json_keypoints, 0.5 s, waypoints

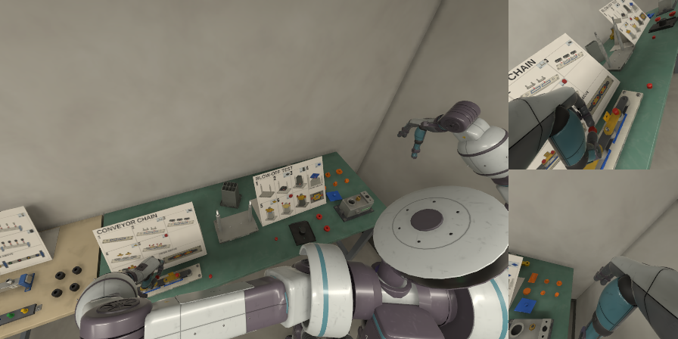R 667 -276 1340, 0 0 -100, 100 0 0, 119, tips 21 -14 152, 30 130 154, 6 130 155. L 160 810 935, 0 -1 -100, -99 17 0, 2, tips 24 -41 133, 27 -72 135, 9 -55 79. Base. Camera -167 371 2012, 68 3 -73, 6 -100 1
{"right": {"points": [667.0, -275.8, 1460.3, 597.5, -275.6, 1340.3, 736.5, -275.5, 1340.3], "thumb": [21.3, -13.6, 151.9], "index": [30.0, 129.6, 153.6], "middle": [5.7, 130.3, 154.5]}, "left": {"points": [159.7, 811.3, 1054.5, 149.1, 811.4, 934.5, 170.8, 807.6, 934.6], "thumb": [24.4, -41.0, 132.8], "index": [27.4, -72.1, 135.0], "middle": [9.0, -54.7, 79.0]}, "base": [0.0, 0.0, 0.000]}

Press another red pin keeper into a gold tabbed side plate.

{"right": {"points": [667.0, -275.7, 1460.4, 597.4, -275.6, 1340.4, 736.4, -275.6, 1340.4]}, "left": {"points": [145.0, 834.3, 1031.8, 135.7, 834.8, 911.7, 155.6, 832.7, 911.8], "thumb": [25.1, -45.0, 130.6], "index": [27.9, -67.9, 132.9], "middle": [9.0, -54.7, 78.9]}, "base": [-0.1, 0.1, 0.000]}
